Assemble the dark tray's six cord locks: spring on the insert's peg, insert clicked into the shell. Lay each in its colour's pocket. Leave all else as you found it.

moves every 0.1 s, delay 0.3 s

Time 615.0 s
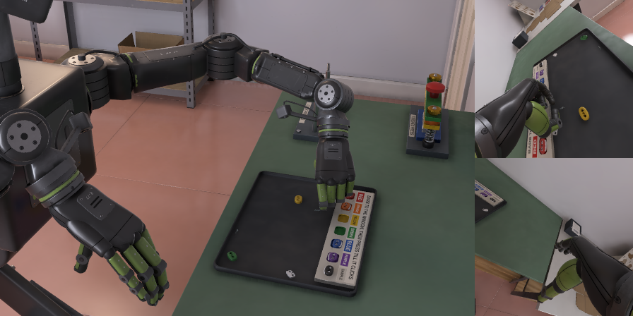C531 R461643421500600500594500466096t515488623i521606624m504606625r487607622l472604602e384626384 L543690528500600496506504600002t517466606i519442608m506456574r490460566l479461559e491640602

Lt500497498i501505497m500500498r500500498l500500499
Lt500500499i500502499m501500500r500499500l500501500
Lt501496498i501503498m500500499r500500498l500500499
Lt500501501i500499501m500500502r500500501l500500501
Lt500500501i500498501
L498500500i499497502
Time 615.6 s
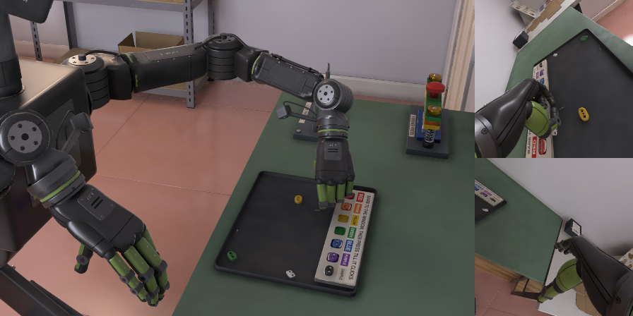C531 R461643421500600500594500466096t515488623i521606624m504606625r487607622l472604602e384626384 L543690528500600496506504600000t518462604i519446606m506456573r490460565l479461559e491640602

L494504501500501500500
L489508502499502500500t500500501
L491508502
L496505501
L499502500
L500501500
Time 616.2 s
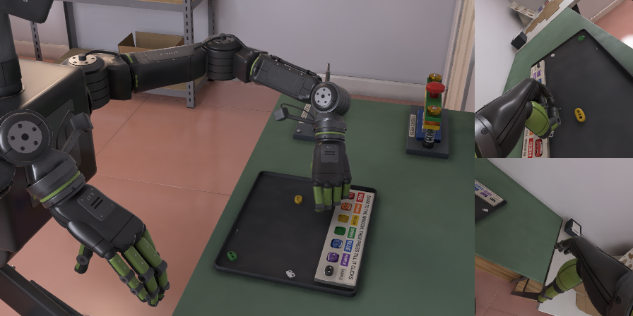C531 R461643421500600500594500466096t515488623i521606624m504606625r487607622l472604602e384626384 L540692529500600495508505600000t518463606i519444608m506456575r490460566l478461560e490641604

hold
L499499500
hold
hold
hold
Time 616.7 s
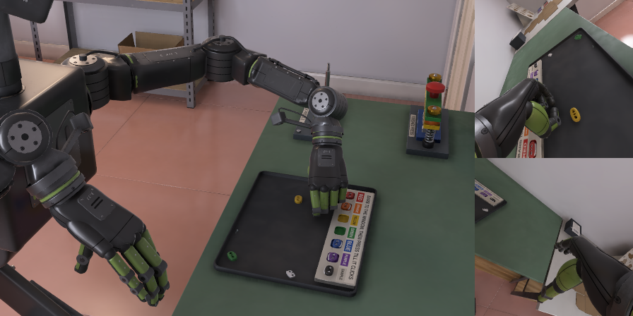C531 R461643421500600500594500466096t515488623i521606624m504606625r487607622l472604602e384626384 L540694529500600495508505600000t518463607i519444608m506456575r490460566l478461560e490642604

hold
L500500500
hold
L499500500
hold
hold
L499499501
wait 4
L499498500
hold
hold
hold
L500500501
hold
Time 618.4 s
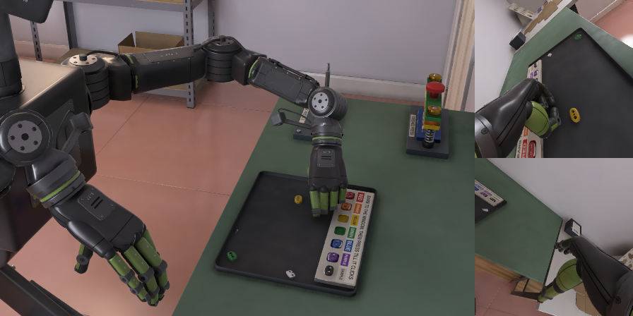C531 R461643421500600500594500466096t515488623i521606624m504606625r487607622l472604602e384626384 L540694529500600495508505600000t518463607i519444608m506456575r490460566l478461560e490642604

hold
L499499500
hold
hold
Lt500495500i501505500
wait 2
Lt500500499i500501499
